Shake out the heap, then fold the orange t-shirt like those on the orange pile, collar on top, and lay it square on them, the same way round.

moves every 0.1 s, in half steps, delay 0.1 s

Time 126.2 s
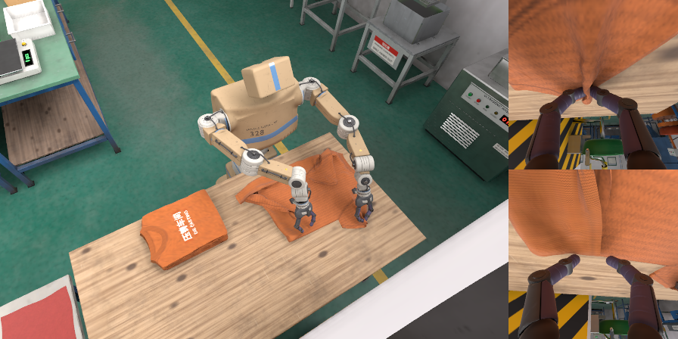C557 R568837393524591467581500559040t500471646i500528647e502762435 L642842406522586453591500542001t500501644i500484645e615770492

R497508510
R498508508
R498510508
R496506507
hold
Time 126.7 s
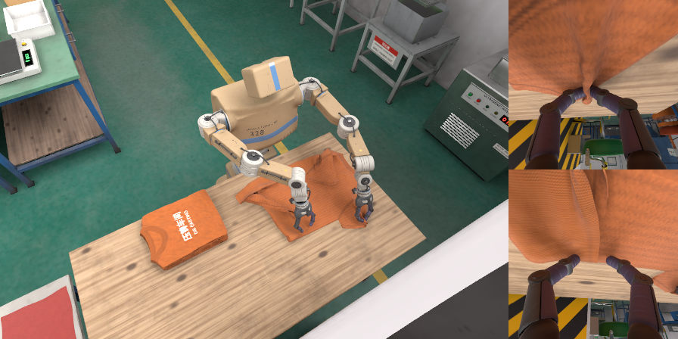C557 R568840394524591467581500559040t500471646i500528647e502764434 L642842406522586453591500542001t500501644i500484645e615770492

hold
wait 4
R499496502
hold
hold
hold
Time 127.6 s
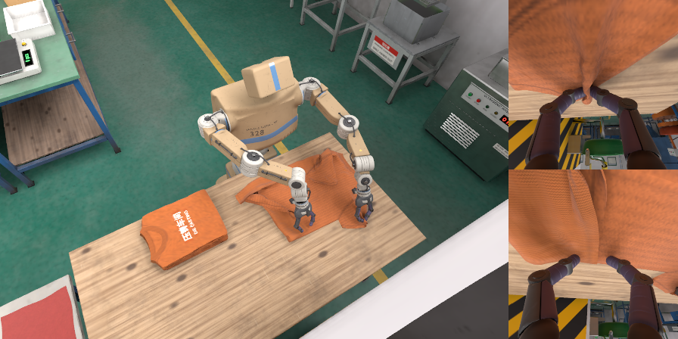C557 R568840394524591467581500559040t500471646i500528647e502764434 L642842406522586453591500542001t500501644i500484645e615770492

R496500502t500505500i500495500
R496502502
Rt500505500i500495500
Rt500505500i500495500
Rt500505500i500495500
Rt500505500i500495500
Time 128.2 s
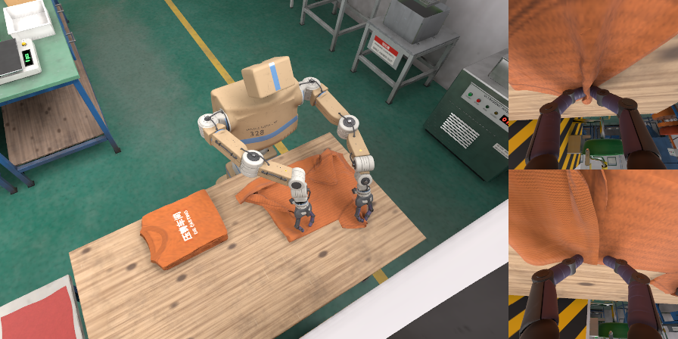C557 R568840394524591467581500559029t500477646i500522647e502765434 L642842406522586453591500542001t500501644i500484645e615770492

Rt500505500i500495500
Rt500505500i500495500
Rt500505500i500495500
Rt500505500i500494500
Rt500505500i500494500
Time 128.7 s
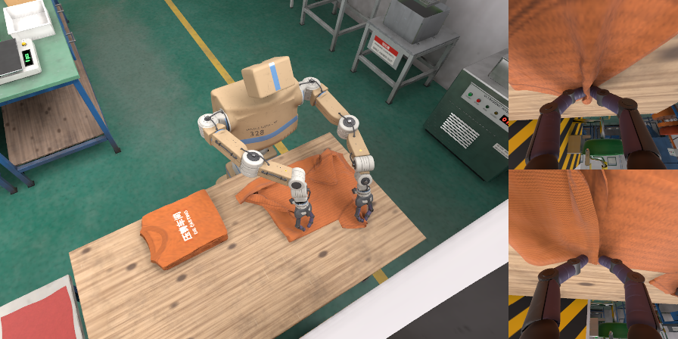C557 R568840394524591467581500559014t500485646i500515647e502765434 L642842406522586453591500542001t500501644i500484645e615770492

Rt500505500i500494500
Rt500505500i500494500
Rt500505500i500494500
Rt500505500i500494500
Rt500506499i500493499
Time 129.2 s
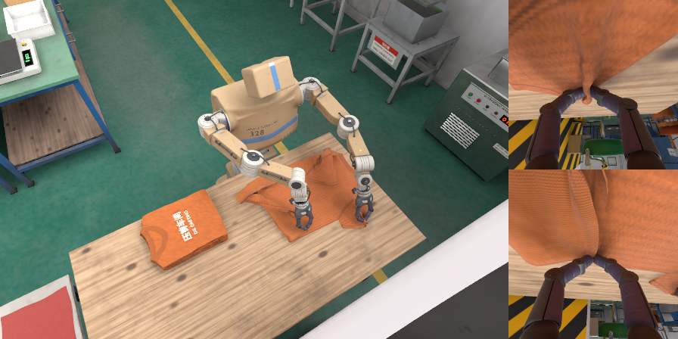C557 R568840394524591467581500559000t500491646i500508647e502765434 L642842406522586453591500542001t500501644i500484645e615770492

Rt500507499i500492498
Rt500509496i500486494
Rt500521488i500467480
Rt500532478i500453463
Rt500534475i500450457
Rt500531478i500452459
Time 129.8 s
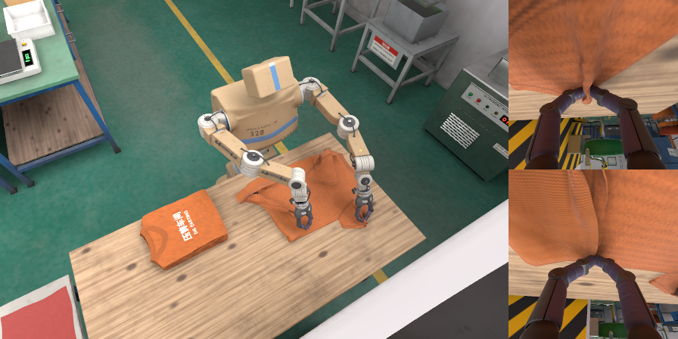C557 R568840394524591467581500559000t500498645i500506648e502765434 L642842406522586453591500542001t500501644i500484645e615770492

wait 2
R495488501i500452458
R493478500
R491474499
R493474500
R492474502
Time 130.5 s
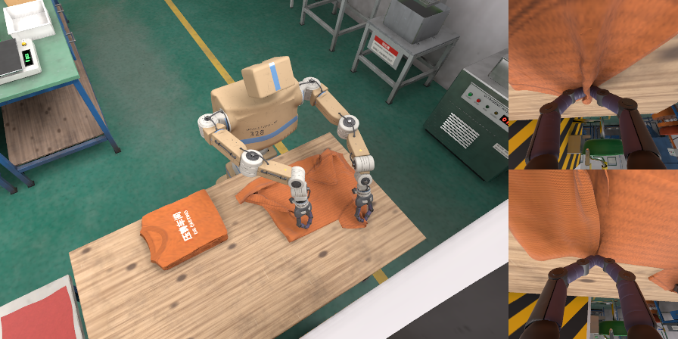C557 R568837394524591467581500559000t500498645i500506648e501763433 L642842406522586453591500542001t500501644i500484645e615770492

R493476500
R493484500
Rt500507497i500483491
Rt500506497i500485492
Rt500505497i500487493
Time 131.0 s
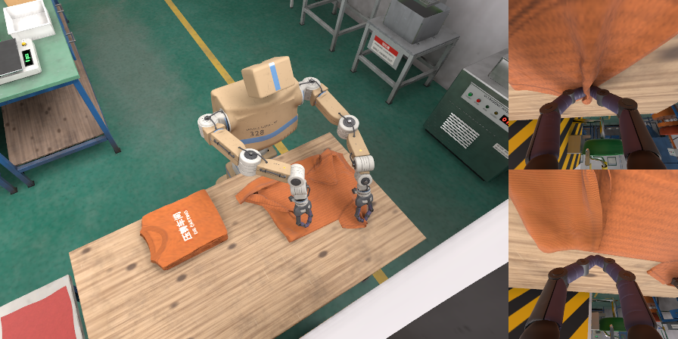C557 R567833394524591467581500559000t500497645i500507648e500760433 L642842406522586453591500542001t500501644i500484645e615770492

Rt500505497i500487493
Rt500506496i500486492
Rt500504497i500490494
R496498502501500498500t500500498i500494496
R495500501503500495500t500489501i500506500
R492502502504500493500t500472502i500524501
R492502502t500466501i500534501
R493502503501500498500i500528500
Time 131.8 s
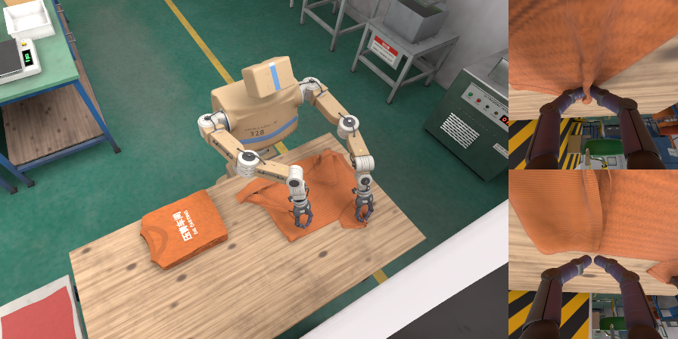C557 R566833394526591469581497558012t500484646i500513647e497761430 L642842406522586453591500542001t500501644i500484645e615770492

R495502501t500488499
R493500500t500497500i500505499
R492500502
R493502503t500501500
Rt500501500
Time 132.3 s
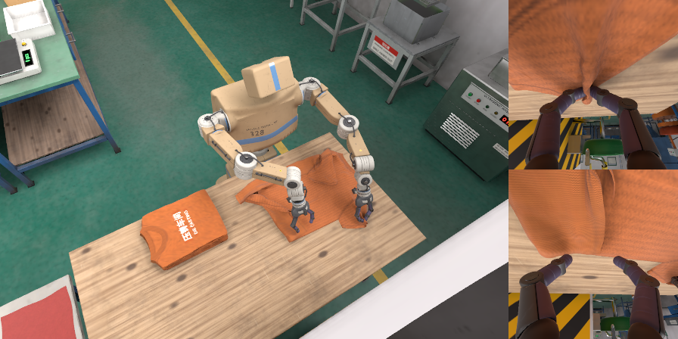C557 R565834394527591469581496558064t500459646i500540647e495761429 L642842406522586453591500542001t500501644i500484645e615770492

R496498502i500499499
Rt500501500
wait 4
R498500503
R498506503
R497512501
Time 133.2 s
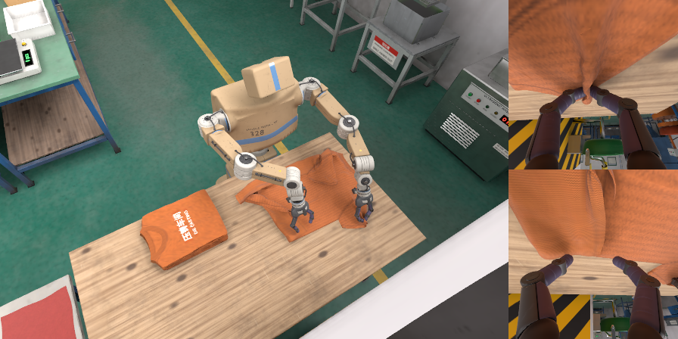C557 R565835394527591469581496558061t500461646i500538646e495761429 L642842406522586453591500542001t500501644i500484645e615770492

R497514501
R496512502
hold
hold
hold
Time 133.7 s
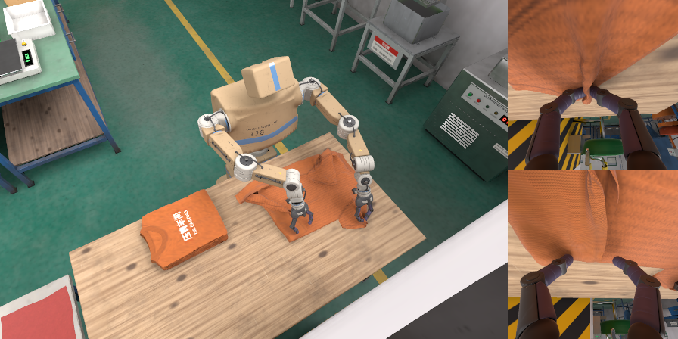C557 R565838394527591469581496558061t500461646i500538646e495764429 L642842406522586453591500542001t500501644i500484645e615770492

hold
R499500502
R499502502
R496502502
R496502502
R496502502
R498502503
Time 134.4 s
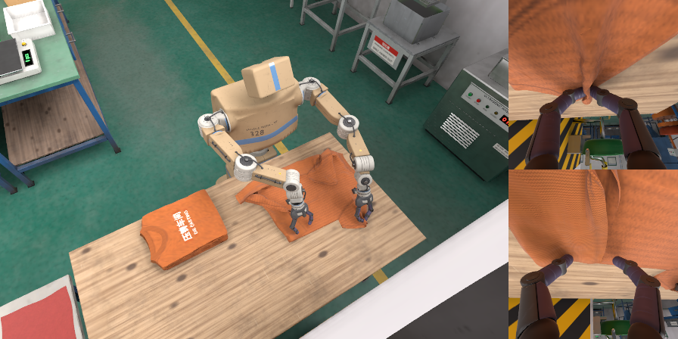C557 R565839394527591469581496558061t500461646i500538646e495764429 L642842406522586453591500542001t500501644i500484645e615770492

R498502503
R497502501
R497502501
R498502503
R498502503
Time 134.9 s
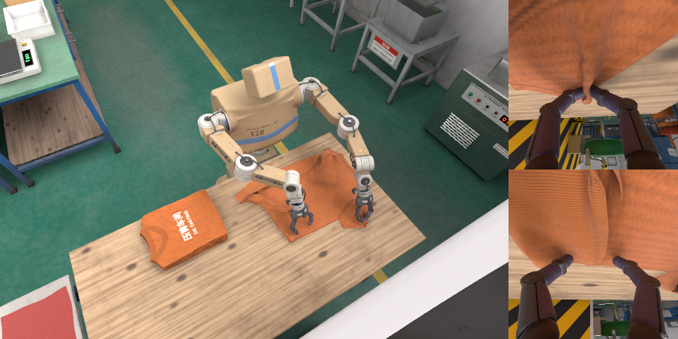C557 R565841394527591469581496558061t500461646i500538646e495765429 L642842406522586453591500542001t500501644i500484645e615770492

R498502503t500501500
R496504502
R497498501t500501501 L497496505500500500500
R498496503t500501501
Rt500501501
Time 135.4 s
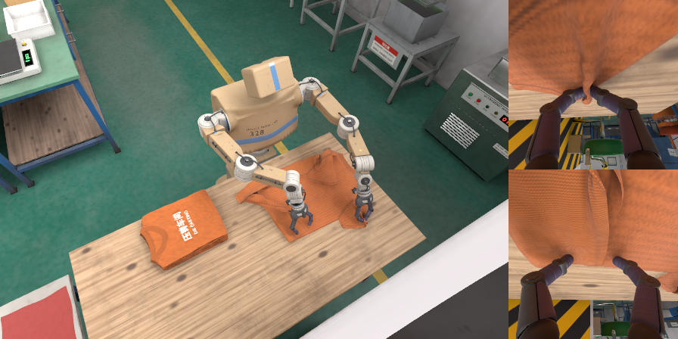C557 R565841394527591469581497558061t500461646i500538646e495765429 L642842406521586453591500542001t500501644i500484645e615770492

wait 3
Rt500502500i500499500
R495500501t500512499i500488500
R492500498
R492500498t500513499i500488500
R491500499t500512500i500488500
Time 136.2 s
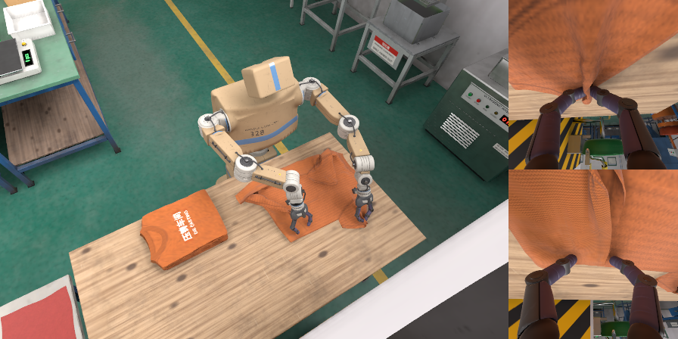C557 R564841393527591469581496559045t500469646i500531646e495765428 L642842406521586453591500542001t500501644i500484645e615770492

R491498499t500507499i500490498 L497498505
R492498498t500520493i500471488
R494500499t500531485i500457475
R491500499t500529485i500462476
R491498499t500519491i500475487
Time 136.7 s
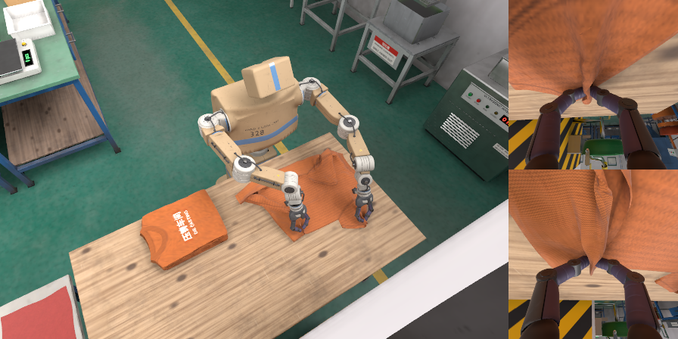C557 R563841392527591469581496559001t500489642i500506640e493765427 L642842406521586453591500542001t500501644i500484645e615770492

R490496497t500514494i500482492
R490498497t500508498i500489497
R492498498t500504500i500495500
R491498499t500502500i500498501
R491498499t500501500i500500501
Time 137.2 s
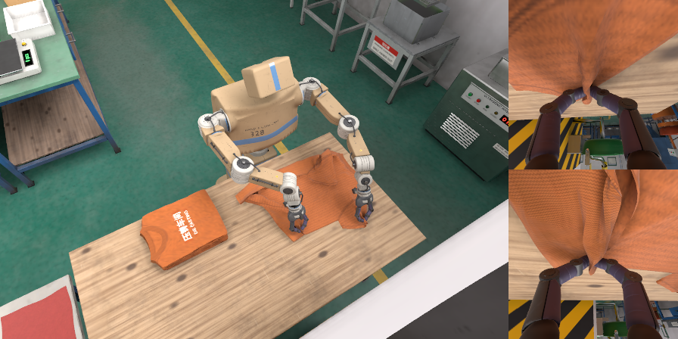C557 R562841391527591469581496559001t500489644i500507642e492765426 L642842406521586453591500542001t500501644i500484645e615770492

Rt500501500i500501501
R496500500t500500501i500502502
Rt500499501i500502502
Ri500502502
hold
hold
Ri500501501
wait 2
R496498502i500501501
R496496502t500506498i500490496
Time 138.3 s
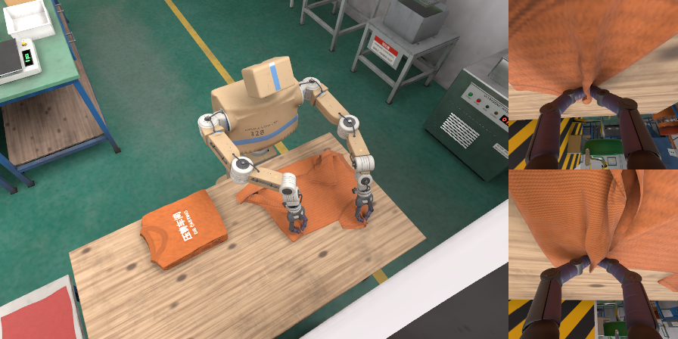C557 R561841391527591469581496558005t500489645i500510646e491765426 L642842406521586453591500542001t500501644i500484645e615770492

R496494502t500518492i500474486
R498492503t500528483i500461472
Rt500529481i500459468
R498494503t500529481
hold
